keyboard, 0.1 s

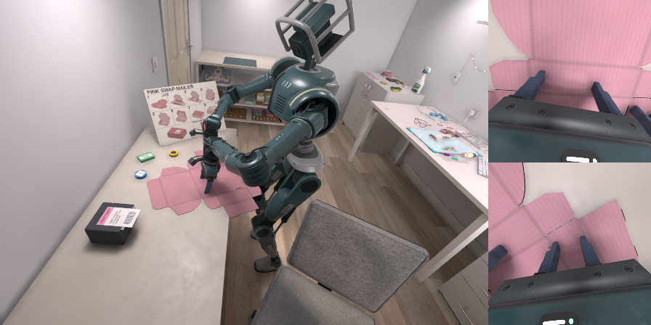R -129 715 935, -17 98 -3, -16 0 99, 39. L -108 714 755, -19 98 -7, -32 0 95, 89. Base. Camera 1551, 6 61 79, 100 -10 0

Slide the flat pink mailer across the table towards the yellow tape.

R> a4 s8 e2 L> a9 s9 e1
